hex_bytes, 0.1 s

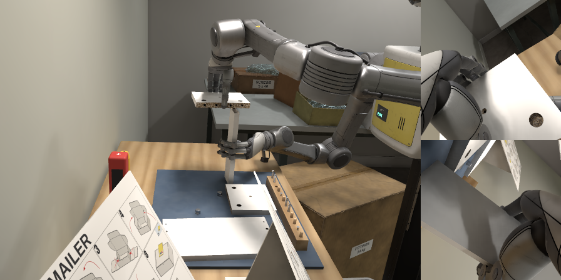R 63 463 1181, -100 -4 4, -4 -1 -100, 22, tips 15 27 131, 25 71 132, 7 61 133, -10 70 129. L 54 295 1158, 3 100 2, 15 1 -99, 104, tips 8 19 128, 25 -123 128, 7 -123 130, -11 -123 127. Base. Camera 590, 2 35 94, 100 -6 0

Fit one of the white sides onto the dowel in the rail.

800800800800800800EDE80080080080480B81080080080080080080089C80F81C8098097EE00080080C800800800800800800800800800800800800800
